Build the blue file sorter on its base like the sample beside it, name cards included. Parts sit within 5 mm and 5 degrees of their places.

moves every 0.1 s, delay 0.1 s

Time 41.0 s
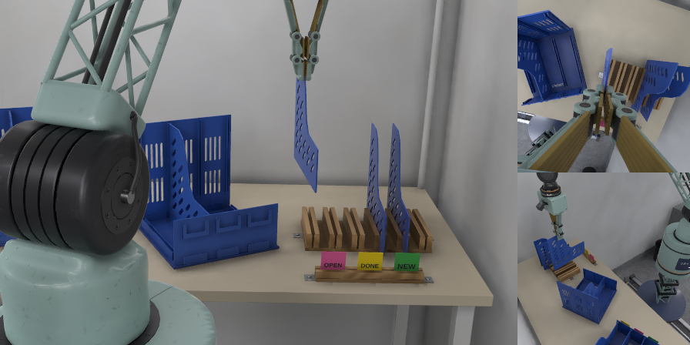C519 R523574647502600501599498515002e483445544

R448479491499494501500
R448480491499494501500
R447479491499494501500
R448479491499494502500
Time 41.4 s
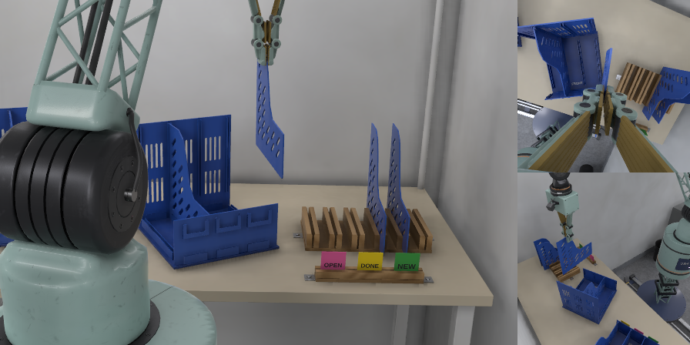C519 R502566643501600501597498524002e472438537

R448479491499494502500
R448480491499494502500
R448480491499494501500
R448479492499494501500
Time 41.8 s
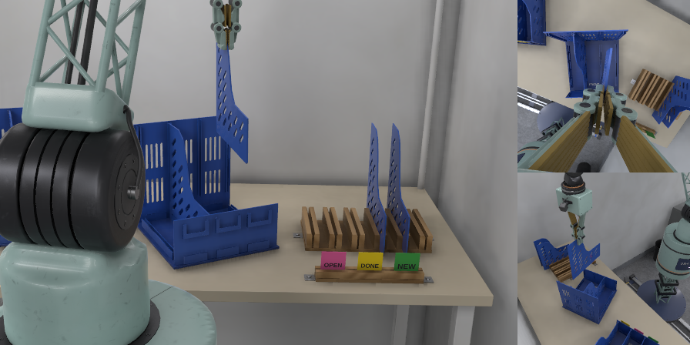C519 R481558639501600501595499532002e461432529

R448480492499493501500
R448479491499493502500
R449481491499494502500
R453483492499495502500
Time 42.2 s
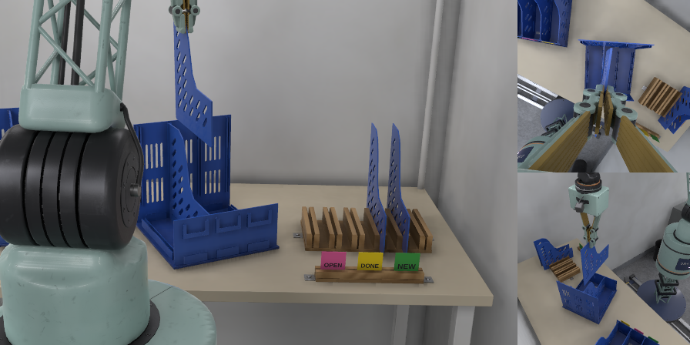C519 R460549636502600501592498540002e452428523

R463495494499496501500
R476507496499497501500
R489516499
R496516500
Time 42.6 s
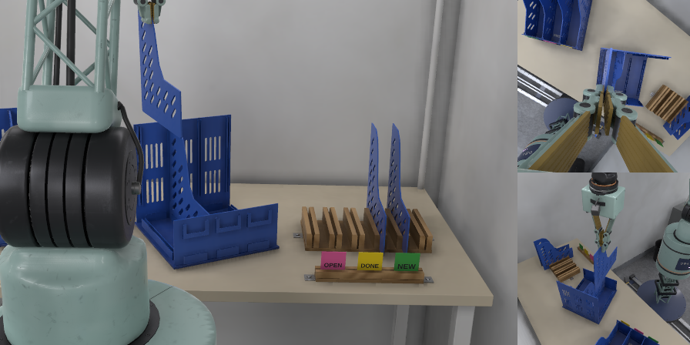C519 R444546633502600500589498545002e446426521

R500510501
R500504500
hold
hold
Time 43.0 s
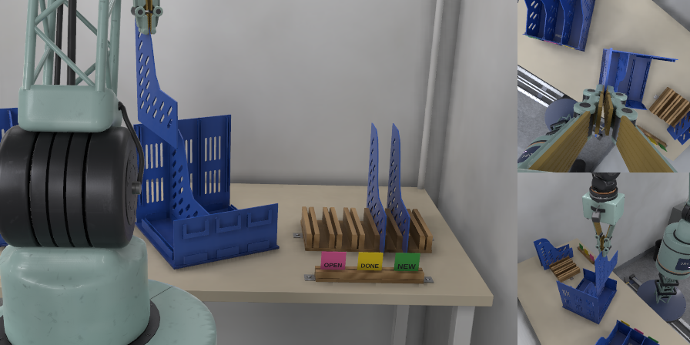C519 R443551633500600500589500546002e446427522

R500504501
R500509501
R500512501
R500513500
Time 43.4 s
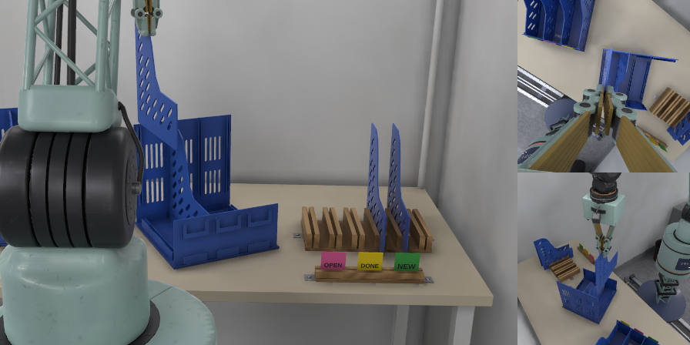C519 R443552634500600500589500546002e446428523

R500516500
R500521501
R500527500
R499532500
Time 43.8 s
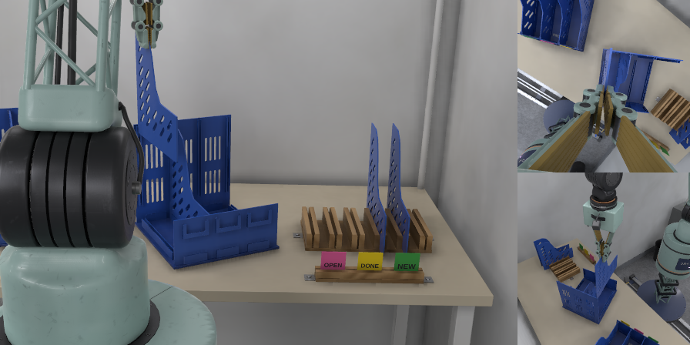C519 R443559634500600500589500546002e446429525

R499534501
R499534501
R500533501
R500534500
